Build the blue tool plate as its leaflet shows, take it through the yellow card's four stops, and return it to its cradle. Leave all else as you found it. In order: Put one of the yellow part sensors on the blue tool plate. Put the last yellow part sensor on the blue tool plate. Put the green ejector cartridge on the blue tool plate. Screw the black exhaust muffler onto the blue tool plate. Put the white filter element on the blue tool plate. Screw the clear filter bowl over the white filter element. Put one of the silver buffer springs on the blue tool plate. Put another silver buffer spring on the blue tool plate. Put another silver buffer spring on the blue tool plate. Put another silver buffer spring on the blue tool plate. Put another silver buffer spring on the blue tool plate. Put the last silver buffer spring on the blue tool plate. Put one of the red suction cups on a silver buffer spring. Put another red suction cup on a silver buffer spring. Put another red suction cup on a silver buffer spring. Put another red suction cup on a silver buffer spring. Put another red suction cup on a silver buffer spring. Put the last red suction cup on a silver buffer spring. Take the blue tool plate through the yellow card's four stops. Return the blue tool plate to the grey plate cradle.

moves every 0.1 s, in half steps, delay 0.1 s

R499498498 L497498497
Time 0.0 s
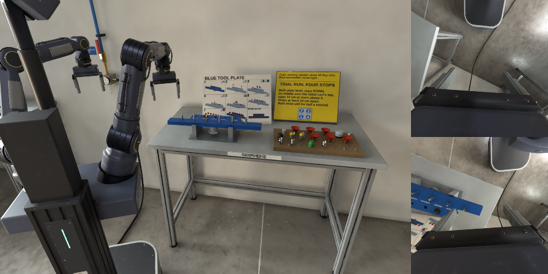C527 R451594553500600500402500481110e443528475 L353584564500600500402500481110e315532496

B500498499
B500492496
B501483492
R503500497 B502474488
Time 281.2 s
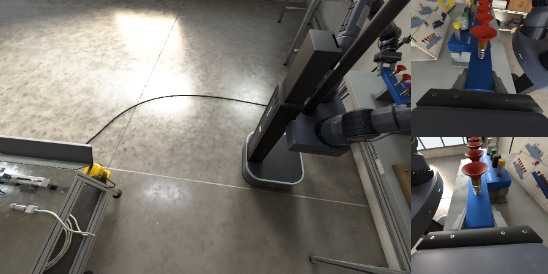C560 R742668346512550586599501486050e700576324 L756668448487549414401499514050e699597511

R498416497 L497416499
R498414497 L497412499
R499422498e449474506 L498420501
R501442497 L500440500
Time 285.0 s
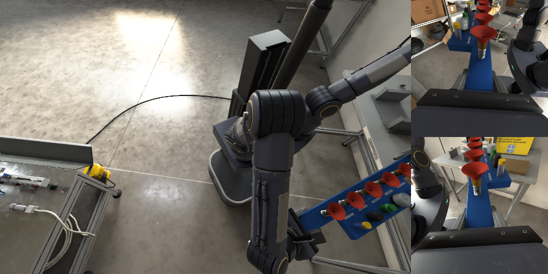C560 R579645261579550535540500408050e531566302 L673644303420550465460500592050e687585387

B501498494
B506497489
B511495479
B516492470
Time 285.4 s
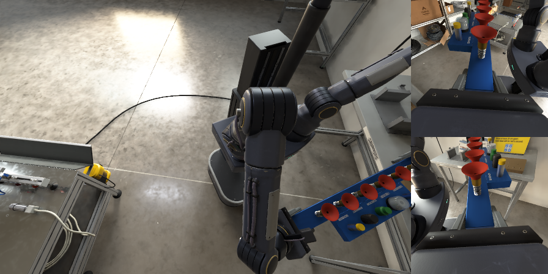C560 R575645261580550533537500407050e528566302 L670645299419549468463500593050e686585383

B520490460
B525487451
B528485443
B532482436
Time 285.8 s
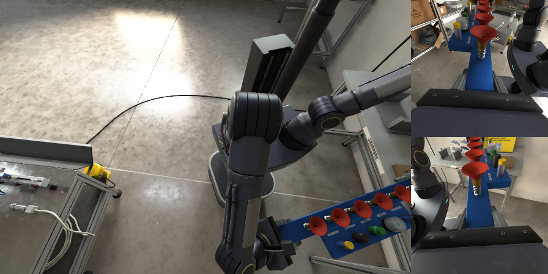C560 R562645252583550524527500404050e520566298 L661645280416549477473500596050e686585362

R496496500496502498500 B535481428
B537479424
B538478421
B541477418
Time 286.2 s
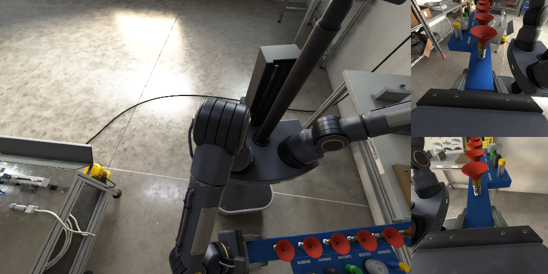C560 R537645240586550506507500400050e504566295 L639645248413550494493500600050e680585324

B542477415
B541477416
B541476415
B541476417
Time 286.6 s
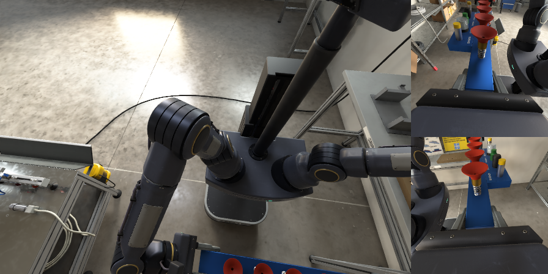C560 R504645234585550486483500401050e485566294 L605645216414550515517500599050e662585280

B539478420
B537479423
B534481430
B532483437
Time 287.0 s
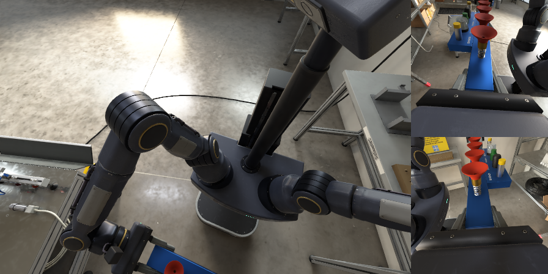C560 R471645235580550466461500408050e467566298 L565645195420550534539500592050e636585243

B528485444
B525487449
B520489460
B516492468
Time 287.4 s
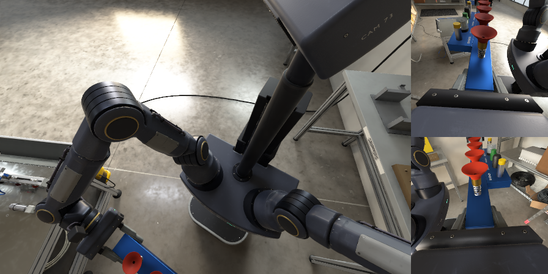C560 R448645241573550453446500416050e455566304 L534645185427550547554500584050e612585221

B511494478
B506497488
B503500494
B504503491
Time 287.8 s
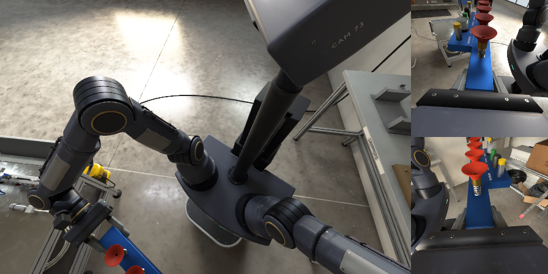C560 R438645245569550448440500420050e450566307 L521645183431550552560500580050e601585213

B507506483
B512509473
B517512463
B521514454
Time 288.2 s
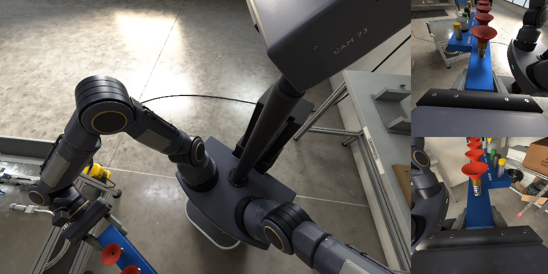C560 R436645245567550445436500423050e450566306 L516645180433550555564500577050e597585206

B525517445
B529519438
B532521431
B534522427
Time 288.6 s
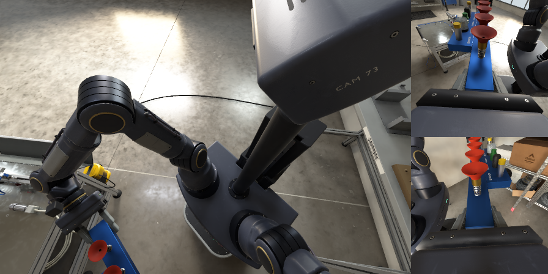C560 R428645248558550435425500434050e451566306 L496645171442550565575500567050e580585185

B537524421
B538525419
R499496503497502502500 B538525417
B539525415
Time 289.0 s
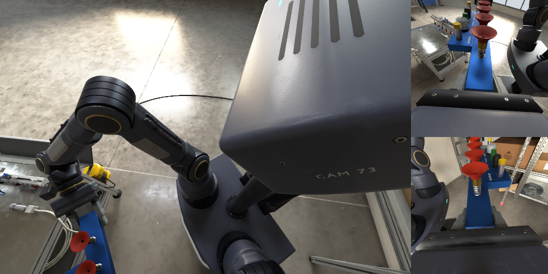C560 R416645255542550424412500452050e452566306 L466645164458550576588500548050e551585159

B539524417
B538524418
R500494504 B538525417
B536524422
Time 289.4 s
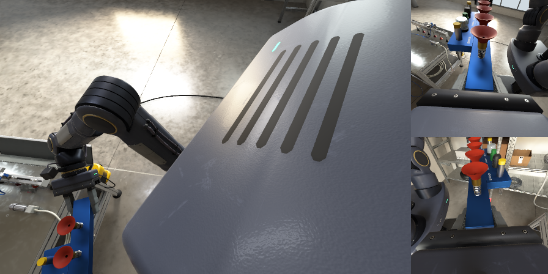C560 R406645265522550416403500474050e453566306 L433645165478550584597500526050e514585139

B534522428
B531520434
B528518439
B523516449
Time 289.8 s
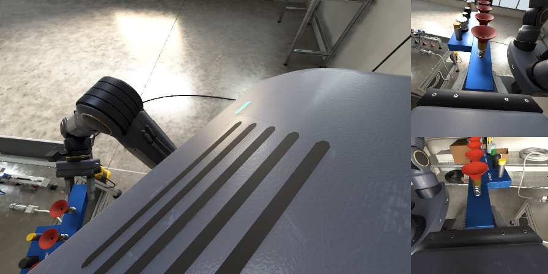C560 R399645275504550413400500496050e454566306 L404645172496550587600500504050e478585130

B520514455
B516512464
B512508475
B508505484
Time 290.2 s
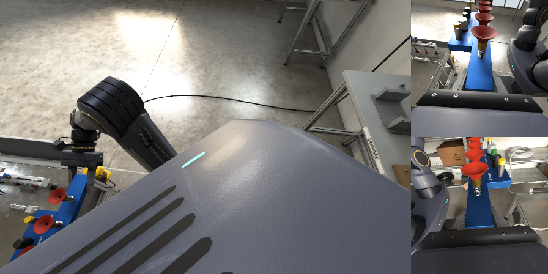C560 R396645282492550414400500509050e455566305 L387645179508550587600500491050e455585128

hold
hold
hold
hold
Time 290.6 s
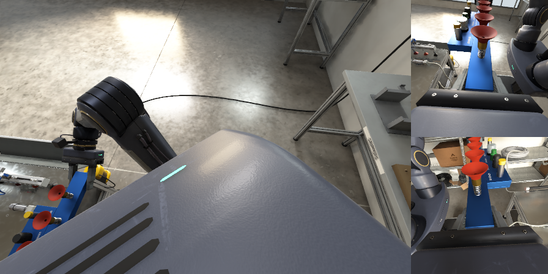C560 R396645284490550414401500512050e455566305 L384645181510550586599500488050e450585128

hold
hold
hold
R504496502 B501500500
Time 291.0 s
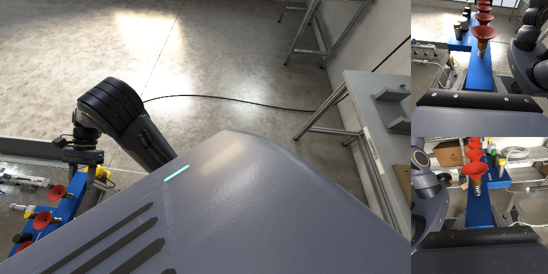C560 R396645284490550414401500512050e455566305 L384645181510550586599500488050e450585128

B505500500
B513500500
B522500500
R497496502 B532500499
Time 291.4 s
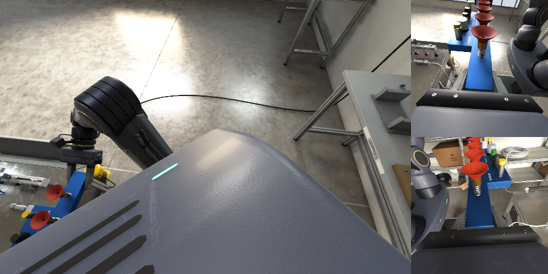C560 R393645284490550414401500512050e452566306 L381644182510550586599500488050e448585128

B540500499
B548500500
B554500500
B559500499
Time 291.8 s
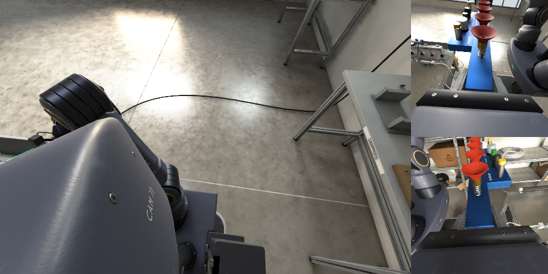C560 R375645286490550414401500512050e437566307 L363645184510550586599500488050e432585130

B565500499
B570500499
B573500499
B572500499
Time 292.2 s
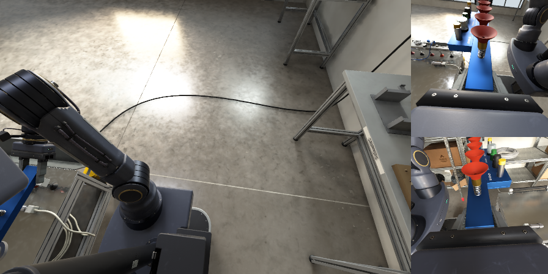C560 R348645290490550414401500512050e410566310 L335645187510550586599500488050e405585133

B572500500
B573500500
B571499499
B568499499
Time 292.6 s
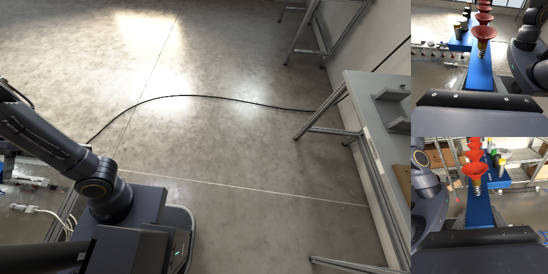C560 R318645293489550414401500512050e381566314 L306645191511550586599500488050e376585136

B563500499
B557500499
B550500499
B543500500
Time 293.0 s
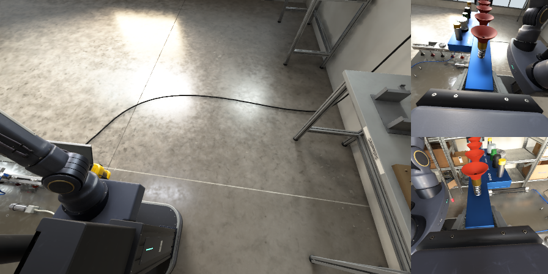C560 R293645297489550414401500513050e355566317 L280645194511550586599500488050e349585140

B536500500
B527500500
B518500500
B509500500
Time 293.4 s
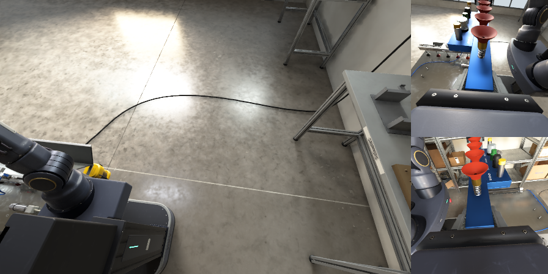C560 R279645298489550414401500513050e340566319 L266645196511550586599500488050e333584142

hold
hold
hold
hold
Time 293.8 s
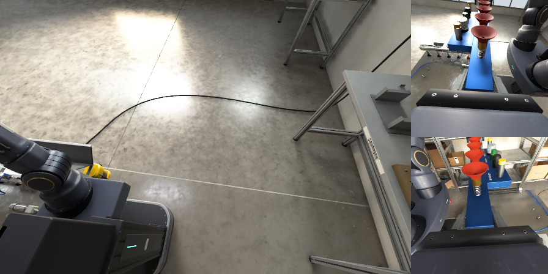C560 R278645299489550414401500513050e337566320 L265644196511550586599500488050e331584142

R494496502500502519500 L494496502503500515500
R486494504504502536500 L487494501503500531500
R477494505504502543500 L478492502505500537500
R468494506504502543500 L469494503506500539500
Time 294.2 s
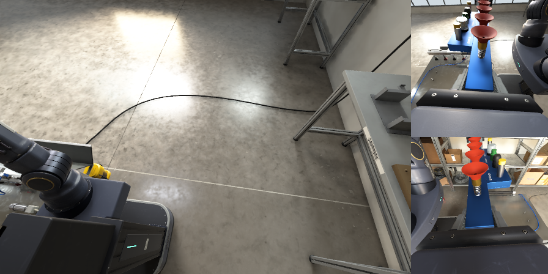C560 R276645299482549415402486513050e339565320 L263644196504549587598514487050e332584142

R461494506504502543500 L463496505506500539500
R461494506505502542500 L463494505505500537500
R464492507504502543500 L463492505504500540500
R467492507504502543500 L467492504504500540500e499526477
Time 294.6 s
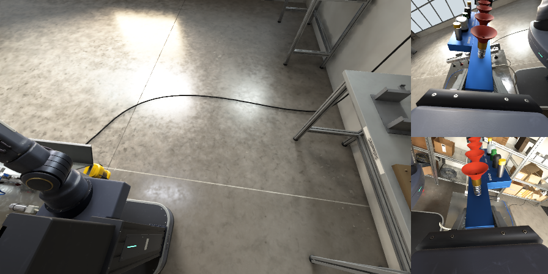C560 R267645300468545416410458512050e338566322 L254644197491545589590542488050e332587139

R474492505504502543500 L476492504506500539500
R485492503504502543500 L486492500506500539500
R494490502504502543500 L494490499505500537500
R497488499503502541500 L499488498505500537500
